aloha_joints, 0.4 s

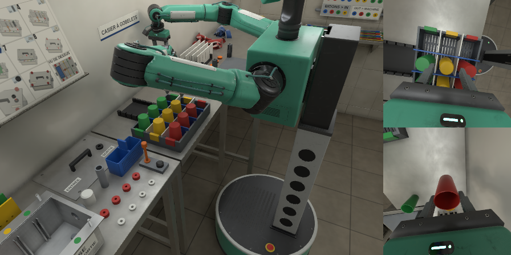R joints 98 22 -90 65 -89 99 -50, 734 -165 1056, 1 -10 -99, 100 5 0, 58. L joints 120 41 -120 120 -69 56 -19, 484 116 1008, 0 -27 -96, -100 -5 2, 64. Torso joints 619. Base. Camera -105 993 1618, 40 -68 -61, -88 -48 -4
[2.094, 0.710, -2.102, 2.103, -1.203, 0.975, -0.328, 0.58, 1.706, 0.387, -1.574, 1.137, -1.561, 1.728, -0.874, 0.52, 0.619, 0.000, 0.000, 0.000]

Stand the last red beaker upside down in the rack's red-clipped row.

[1.992, 0.890, -1.998, 2.125, -1.113, 0.827, -0.501, 0.58, 1.636, 0.531, -1.425, 1.365, -1.408, 1.604, -0.763, 0.43, 0.619, 0.000, 0.000, 0.000]
